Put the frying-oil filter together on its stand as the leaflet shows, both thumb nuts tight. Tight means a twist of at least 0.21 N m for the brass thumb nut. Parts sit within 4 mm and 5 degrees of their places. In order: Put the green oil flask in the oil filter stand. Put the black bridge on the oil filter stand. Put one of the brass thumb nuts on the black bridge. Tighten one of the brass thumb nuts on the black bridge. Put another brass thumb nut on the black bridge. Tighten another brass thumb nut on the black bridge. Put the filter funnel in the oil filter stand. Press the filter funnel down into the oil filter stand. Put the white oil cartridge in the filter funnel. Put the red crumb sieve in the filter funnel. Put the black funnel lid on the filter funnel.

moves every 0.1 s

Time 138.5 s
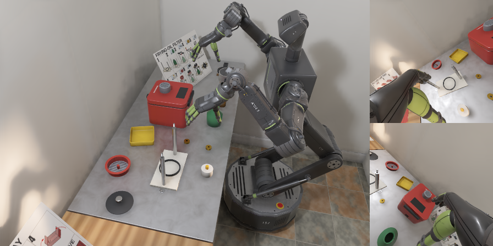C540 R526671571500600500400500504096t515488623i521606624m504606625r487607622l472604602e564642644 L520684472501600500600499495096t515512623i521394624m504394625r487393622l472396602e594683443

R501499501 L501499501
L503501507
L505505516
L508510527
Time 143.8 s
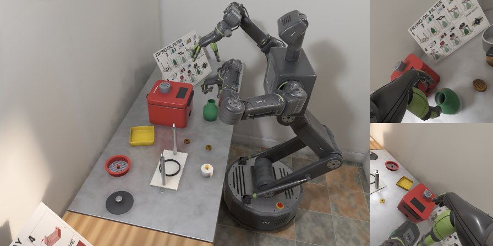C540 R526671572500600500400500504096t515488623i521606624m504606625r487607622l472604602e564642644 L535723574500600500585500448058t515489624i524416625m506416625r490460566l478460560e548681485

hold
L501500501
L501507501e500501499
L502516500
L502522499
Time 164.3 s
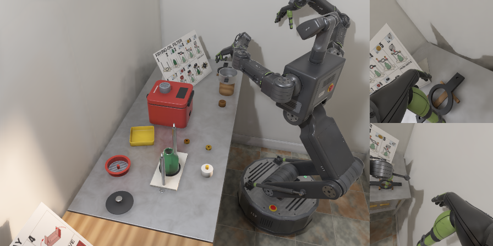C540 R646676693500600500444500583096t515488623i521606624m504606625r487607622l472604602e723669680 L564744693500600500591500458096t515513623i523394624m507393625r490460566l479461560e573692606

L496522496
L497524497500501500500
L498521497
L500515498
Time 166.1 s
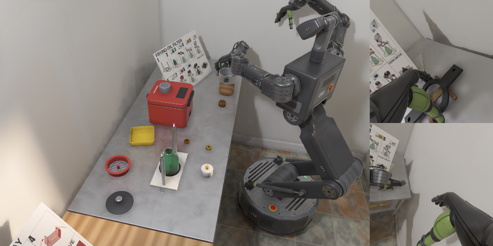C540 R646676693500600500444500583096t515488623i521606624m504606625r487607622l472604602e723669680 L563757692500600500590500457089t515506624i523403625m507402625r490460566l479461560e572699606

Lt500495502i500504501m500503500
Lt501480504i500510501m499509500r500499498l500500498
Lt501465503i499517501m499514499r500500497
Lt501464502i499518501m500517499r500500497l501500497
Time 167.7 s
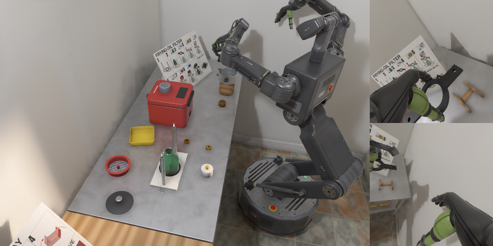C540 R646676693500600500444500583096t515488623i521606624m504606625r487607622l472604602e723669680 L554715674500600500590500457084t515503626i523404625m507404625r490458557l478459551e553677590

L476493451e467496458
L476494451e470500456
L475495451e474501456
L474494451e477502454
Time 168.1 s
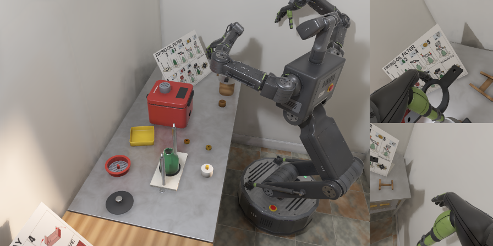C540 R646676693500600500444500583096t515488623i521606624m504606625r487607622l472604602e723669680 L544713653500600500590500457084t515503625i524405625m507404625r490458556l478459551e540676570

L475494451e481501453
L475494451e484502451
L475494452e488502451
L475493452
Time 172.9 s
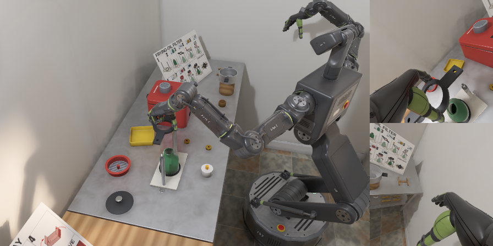C540 R651675656500600501443499582096t515488623i521606624m504606625r487607622l472604602e728669646 L481697479500600501590500457084t514504625i523405626m506405625r490457556l478459551e559690446

hold
hold
hold
hold
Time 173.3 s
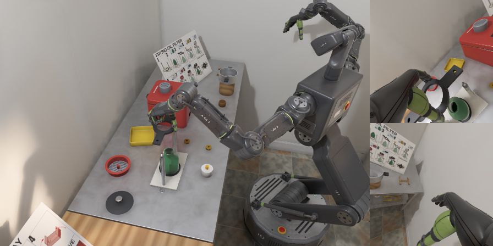C540 R651676657500600500444500583096t515488623i521606624m504606625r487607622l472604602e728670644 L481697479500600500590500456084t514504625i523405626m506405625r490457556l478459551e559690444

hold
hold
hold
hold
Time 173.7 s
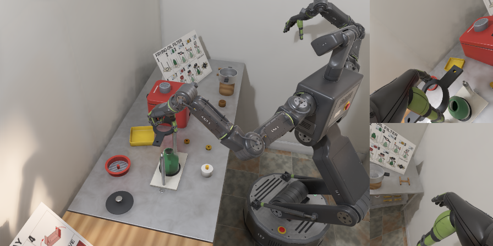C540 R651675655500600501443499582096t515488623i521606624m504606625r487607622l472604602e728669644 L481697478500600500590500457084t514504625i523405626m506405625r490457556l478459551e559690444

hold
hold
L503509500
L504518499
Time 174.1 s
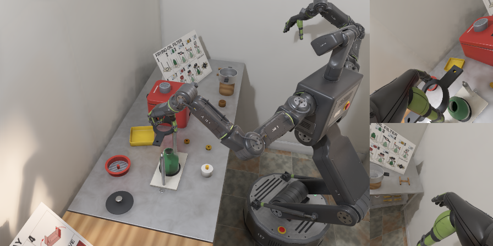C540 R651675656500600500443500582096t515488623i521606624m504606625r487607622l472604602e728669644 L481699478500600500590500456084t514504625i523405626m506405625r490457556l478459551e560690443

L503520499
L502517500
L502510501
Lt500468501m500517499
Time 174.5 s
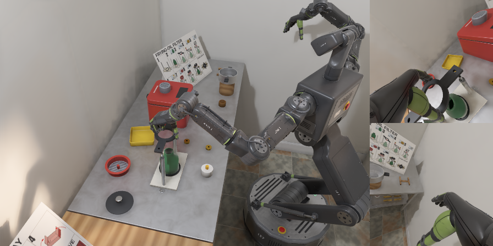C540 R651675655500600500443500582096t515488623i521606624m504606625r487607622l472604602e728669644 L482706478500600500590500457084t514504625i523405626m506405625r490457556l478459551e564691439

hold
hold
L505500499
L508502497501501500500
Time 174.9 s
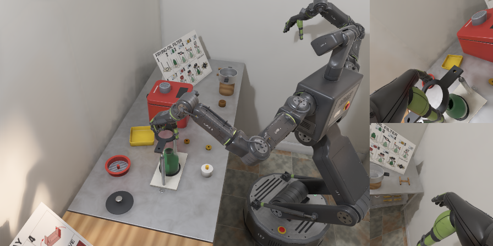C540 R650675656500600500443500582096t515488623i521606624m504606625r487607622l472604602e728669644 L482707478500600500590500457084t514504625i523406626m506405625r490457556l478459551e565691439

L508503497502501500500
L506502498
L503501500
hold
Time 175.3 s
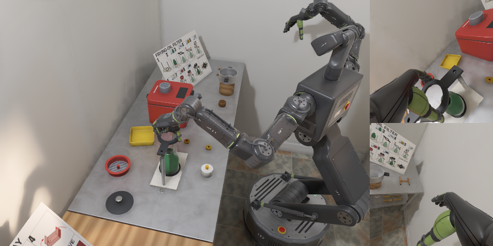C540 R651675655500600500443500582096t515488623i521606624m504606625r487607622l472604602e728669644 L485708476500600502590501456084t514504625i523406626m506405625r490457556l478459551e567692437

hold
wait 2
L501499501500501500500
L501500501
L500503501
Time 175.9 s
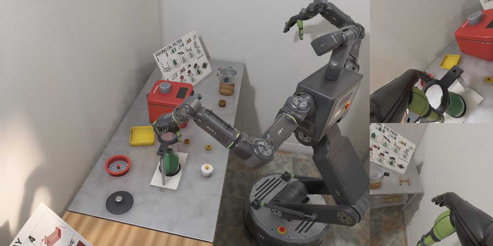C540 R651675655500600500443500582096t515488623i521606624m504606625r487607622l472604602e728669644 L485709477500600502589501455084t514504625i523406626m506405625r490457556l478459551e567692437

L501504500
L501504500
L501504501
L501504501t502468501
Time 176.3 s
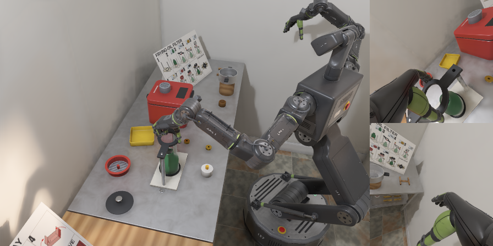C540 R651675655500600500443500582096t515488623i521606624m504606625r487607622l472604602e728669644 L485711477500600502589501455084t514504625i523406626m506405625r490457556l478459551e568692436

L500504501
L500505500
L501505501
L500499501
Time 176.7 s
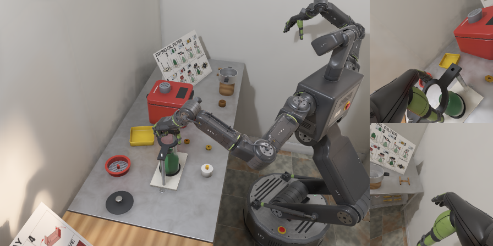C540 R651675655500600500443500582096t515488623i521606624m504606625r487607622l472604602e728669644 L485712477500600503589502455083t513504625i523406626m506405626r490457556l478459551e569692436

L500498501
L500499501
hold
hold
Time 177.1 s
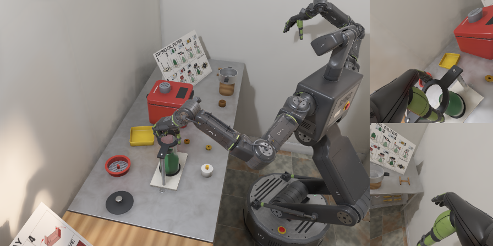C540 R650675655500600500443500582096t515488623i521606624m504606625r487607622l472604602e728669644 L484712477500600502589501455083t515504625i523406626m506405626r490457556l478459551e568692436

hold
hold
L501499500
hold
L501500499
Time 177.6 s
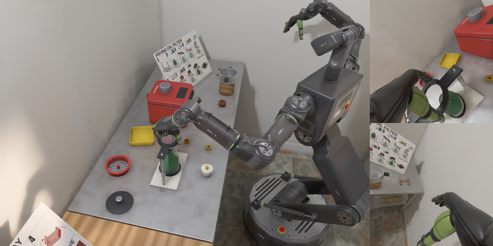C540 R651675655500600500443500582096t515488623i521606624m504606625r487607622l472604602e728669644 L484713477500600502589501455083t515504625i523406626m506405626r490457556l478459551e568692436

L500500499
L501500500
L502500502
L502501502
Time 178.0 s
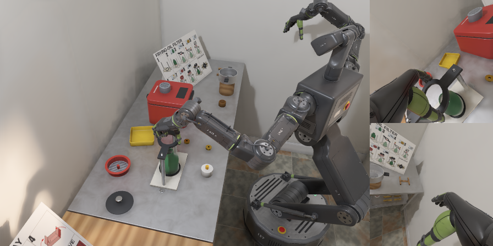C540 R651675656500600500443500582096t515488623i521606624m504606625r487607622l472604602e728669644 L484713477500600502589501455083t515504625i523406626m507405626r490457556l478459551e569692436

L502500503
L502500502
L501499500
L502499499t500469501i500519500
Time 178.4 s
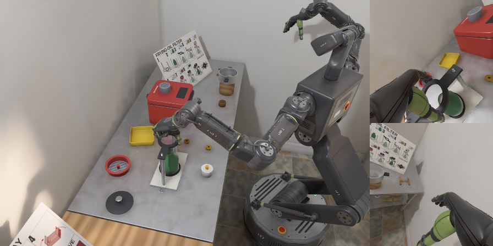C540 R650675655500600500443500582096t515488623i521606624m504606625r487607622l472604602e728669644 L484714477500600502589501455083t515504625i523406626m506405626r490457556l478459551e569692435

L502500499
L502500500
L501500501
L500500501
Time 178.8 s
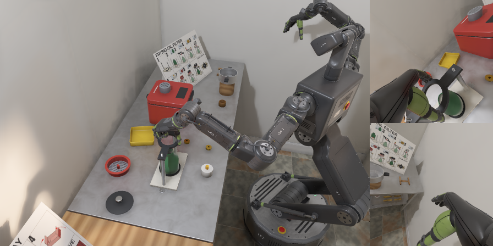C540 R650675656500600500443500582096t515488623i521606624m504606625r487607622l472604602e728669644 L484714477500600502589501455083t515504625i523406626m507405626r490457556l478459551e569692435

L500500502
hold
L501500500
Lt499468501i499518501
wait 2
L501501501
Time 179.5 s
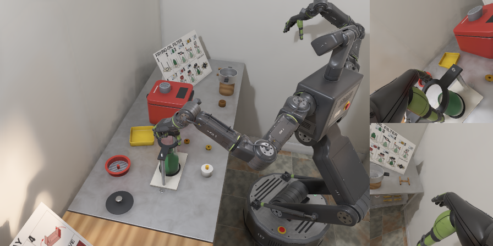C540 R651675655500600500443500582096t515488623i521606624m504606625r487607622l472604602e728669644 L484714477500600502589501455083t515504625i523406626m507405626r490457556l478459551e569692435

L501503501
L501505500
L501506500
L500499501
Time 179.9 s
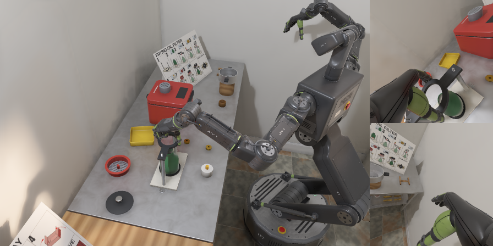C540 R651675656500600500443500582096t515488623i521606624m504606625r487607622l472604602e728669644 L485715477499600503590502456083t514504625i523406626m506405626r490457556l478459551e570692435

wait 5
L501500500
L501500499
L501500498
L501500499500501499500
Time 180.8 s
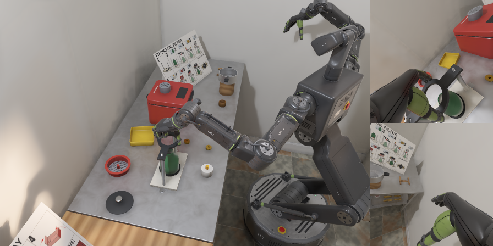C540 R651675656500600500443500582096t515488623i521606624m504606625r487607622l472604602e728669644 L484714477500600502589501455083t514504625i523406626m507405626r490457556l478459551e569692435

L502500501
L502500502499501500500
L502500502
L502500501500501500500
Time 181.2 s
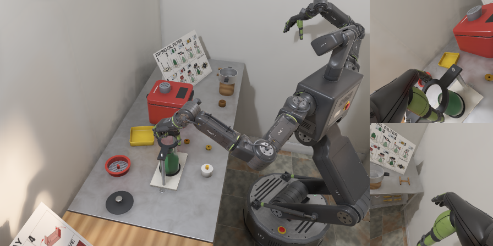C540 R651675655500600500443500582096t515488623i521606624m504606625r487607622l472604602e728669644 L484714477500600502589500455083t514504625i523406626m506405626r490457556l478459551e569692435

L501500500
L501500499
L501500499500500500500
hold
L501500501
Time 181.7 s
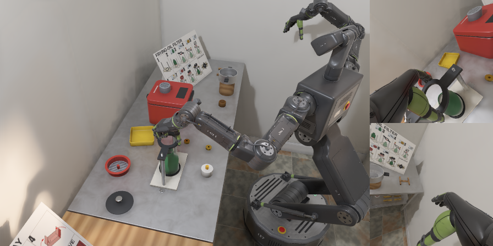C540 R651675656500600500443500582096t515488623i521606624m504606625r487607622l472604602e728669644 L484714477500600502589501455083t515504625i523406626m506405626r490457556l478459551e569692435

L501500502499500500500t498469501i500519500
L501500503
L500500501500499500500
hold
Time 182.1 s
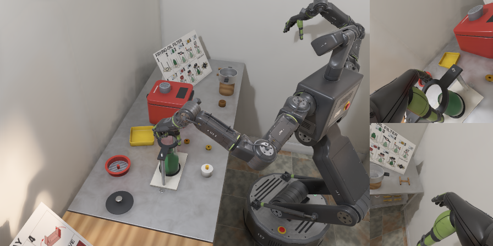C540 R651675655500600500443500582096t515488623i521606624m504606625r487607622l472604602e728669644 L484714477500600502590501456083t513504625i523406626m507405626r490457556l478459551e569692435

L501500500500501500500
hold
hold
L501500500t500469502i499519501
L501500499500502500500
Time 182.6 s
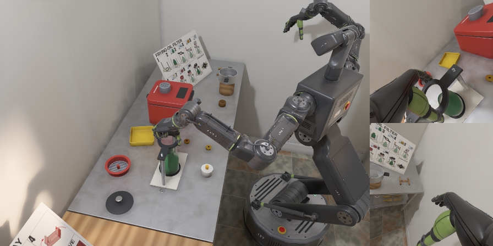C540 R651675656500600500443500582096t515488623i521606624m504606625r487607622l472604602e728669644 L484714477500600502590501456084t514504625i523406626m507405626r490457556l478459551e569692435

L501500498
L502500499
L502500501
L502500502
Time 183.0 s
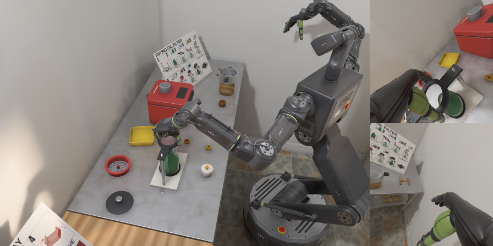C540 R651675656500600500443500582096t515488623i521606624m504606625r487607622l472604602e728669644 L484714477500600502589501455084t515504625i523406626m506405626r490457556l478459551e569692435

L503500502500502499500
hold
L502500500
L502500499499501500500
L501500498
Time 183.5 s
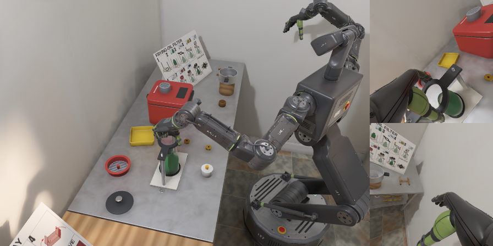C540 R650675656500600500443500582096t515488623i521606624m504606625r487607622l472604602e728669644 L484714477501600502589501454084t515504625i523405626m506405626r490457556l478459551e569692435

L501500499
L502500501500500500500
L502500502
L501500503500500500500
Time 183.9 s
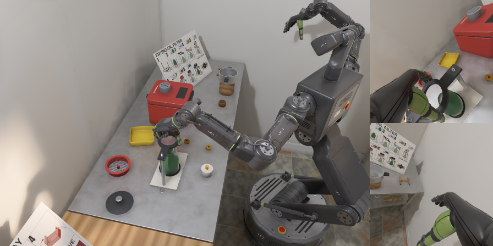C540 R651675655500600500443500582096t515488623i521606624m504606625r487607622l472604602e728669644 L484714477500600502589501455084t515504625i523405626m506405626r490457556l478459551e569692435

L501500502
L501500500500500500500
L500500499
L500500499
L501500500
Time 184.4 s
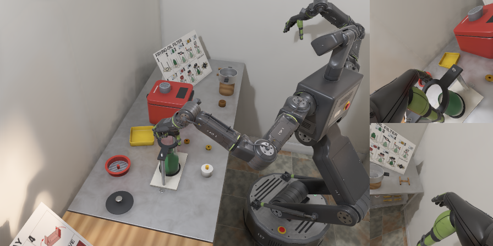C540 R651675656500600500443500582096t515488623i521606624m504606625r487607622l472604602e728669644 L484714477500600502590501455084t514504625i523406626m507405626r490457556l478459551e569692435

L502500501500501500500
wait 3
L501500500499501499500
L501500499
L502500499500502500500
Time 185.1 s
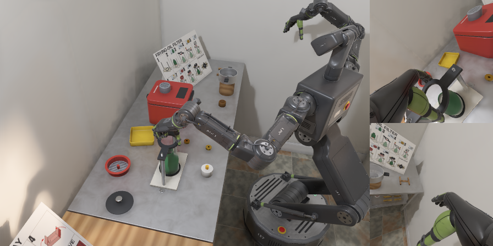C540 R651675656500600500443500582096t515488623i521606624m504606625r487607622l472604602e728669644 L484714477501600502589500455084t515504625i523406626m506405626r490457556l478459551e569692436

L502500500
L503500502
L503500503
L503500502
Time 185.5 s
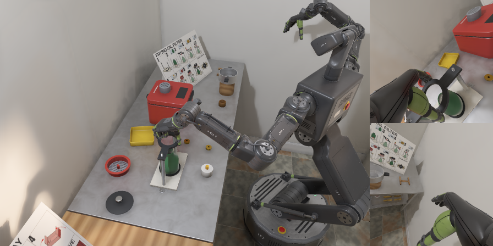C540 R650675655500600500443500582096t515488623i521606624m504606625r487607622l472604602e728669644 L485714477500600502589501454084t515504625i523406626m506405626r490457556l478459551e569692435

L503500501499502500500
L502500499
L502500498t498470501
L502500499500501499500
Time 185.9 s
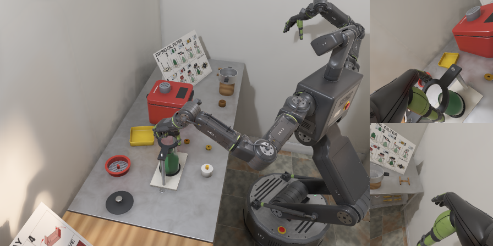C540 R651675656500600500443500583096t515488623i521606624m504606625r487607622l472604602e728669644 L484714476500600502589501454083t516504625i523405626m506405626r490457556l478459551e569692435

L502500501500500499500
L502500502500500500500
L502500503
hold
L501500501500500500500t497470501
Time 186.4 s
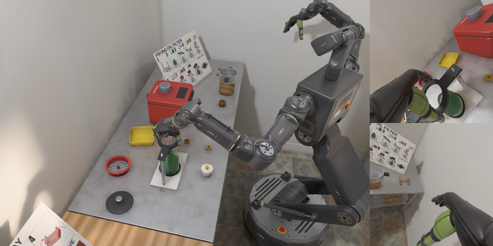C540 R651675655500600500443500582096t515488623i521606624m504606625r487607622l472604602e728669644 L485714477500600502589501455083t514504625i523406626m506405626r490457556l478459551e569692435

L500500500
L500500498
L501500499
L502500500
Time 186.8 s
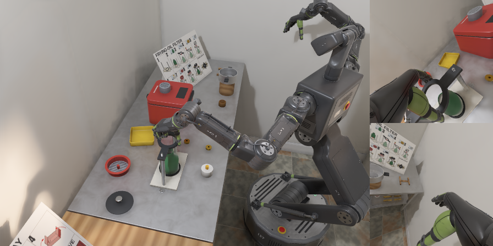C540 R651675656500600500443500582096t515488623i521606624m504606625r487607622l472604602e728669644 L484714477500600502589501455083t514504625i523406626m506405626r490457556l478459551e569692435

L502500501499502500500
hold
L502500501500501499500
hold
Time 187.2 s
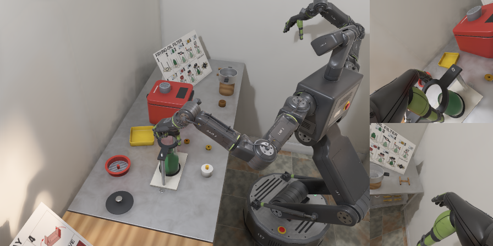C540 R651675656500600500443500582096t515488623i521606624m504606625r487607622l472604602e728669644 L484714477501600502589500455083t514504625i523406626m506405626r490457556l478459551e569692435

hold
L502500499
hold
L502500499
L502500500500502500500
L503500501
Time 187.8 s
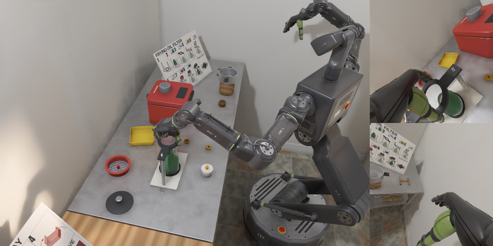C540 R651675656500600500443500582096t515488623i521606624m504606625r487607622l472604602e728669644 L484714477501600502589501454083t514504625i523406626m506405626r490457556l478459551e569692435

L503500502
L503500502499502500500
L503500500
L503500499
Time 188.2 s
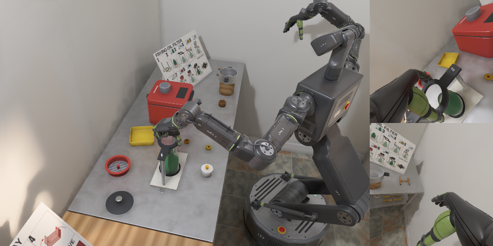C540 R650675656500600500443500582096t515488623i521606624m504606625r487607622l472604602e728669644 L485714477500600502589501454083t514503625i523405626m506405626r490457556l478459551e569692435

L502500498
L502500498500501500500
L502500500
L502500501
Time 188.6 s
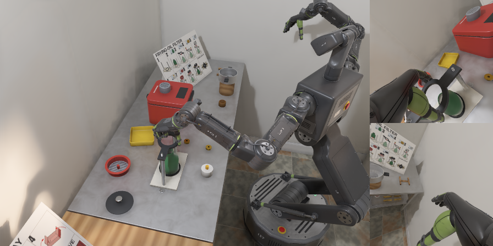C540 R651675656500600500443500583096t515488623i521606624m504606625r487607622l472604602e728669644 L485714477500600502589501454083t515504625i523406626m506405626r490457556l478459551e569692435

L502500503500500499500
L502500502
L501500500
L501500499
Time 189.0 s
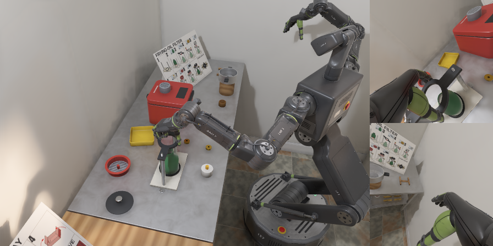C540 R651675656500600500443500582096t515488623i521606624m504606625r487607622l472604602e728669644 L484714477501600502589500455083t514504625i523406626m506405626r490457556l478459551e569692435

L501500498500500500500
hold
L502500500499502500500
hold
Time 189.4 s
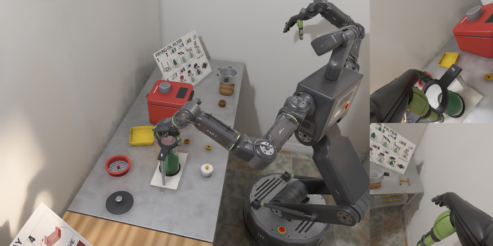C540 R651675656500600500443500582096t515488623i521606624m504606625r487607622l472604602e728669644 L485714477501600502589500454083t514504625i523406626m506405626r490457556l478459551e569692435

Lt499470501i499521500m501517499
L502500500500501500500
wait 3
L501500500
L501501501500500500500
hold
L501500500500500500500
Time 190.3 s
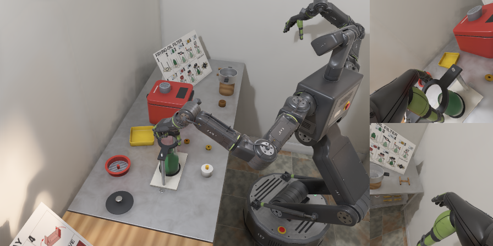C540 R651675655500600500443500582096t515488623i521606624m504606625r487607622l472604602e728669644 L484714477500600502589501455083t514504625i524406626m507405626r490457556l478459551e569692435

hold
L501501501
L500501501500500500500
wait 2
L500501500500500499500
hold
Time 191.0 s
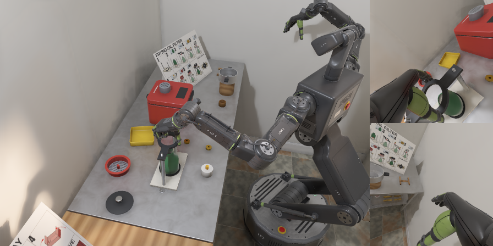C540 R651675656500600500443500582096t515488623i521606624m504606625r487607622l472604602e728669644 L484714477501600502590500456083t514505625i524407626m507406626r490457556l478459551e569692435

hold
L500501501500500500500t501469502i498519501
hold
hold
L501501500
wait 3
L500501501t502468502i497519500m500515499
L499500501
hold
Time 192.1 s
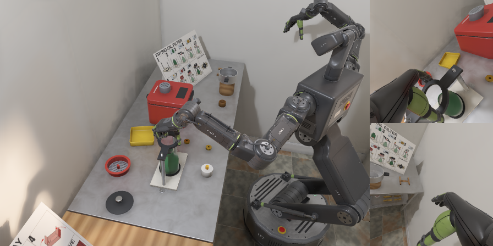C540 R651675655500600500443500582096t515488623i521606624m504606625r487607622l472604602e728669644 L484714477501600502590500456084t513505625i523407626m507406626r490457556l478459551e569692436

L499500501499499500500
hold
L500499500
hold
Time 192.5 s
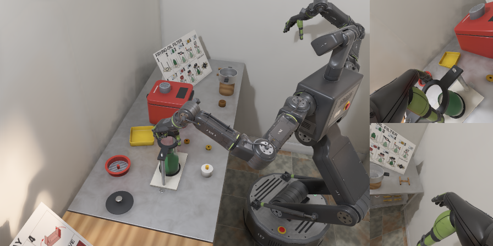C540 R651675656500600500443500582096t515488623i521606624m504606625r487607622l472604602e728669644 L484715477501600501590500457084t514505625i523407626m507406626r490457556l478459551e569692436

L499500500500499500500t503468502
L499501500
L499501501
L499501501500499500500
hold
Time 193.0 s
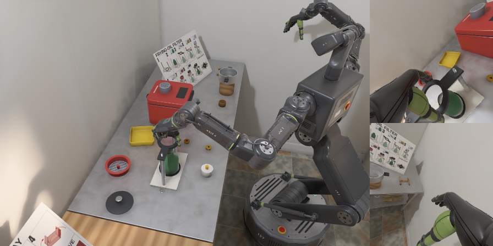C540 R651675655500600500443500582096t515488623i521606624m504606625r487607622l472604602e728669644 L484715477501600502590500457084t514506625i523407626m507407626r490457556l478459551e569691436

L499501501500498500500
hold
L499500500500500500500
L500500500t505467502
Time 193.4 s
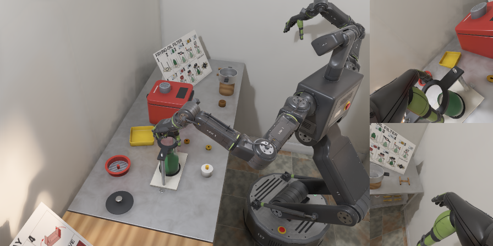C540 R651675655500600500443500582096t515488623i521606624m504606625r487607622l472604602e728669644 L484716477501600502591500458084t513506625i523407626m507406626r490457556l478459551e569691436

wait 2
Lt504469502i498517500m499514499
Lt502485502i499508500m500507500
Lt500501500i500499500m501500500
Lt500502500i500498500m500498500
Lt500503499i500497500m500495500
Lt501503499i500490499m500487500r500501502l500501501
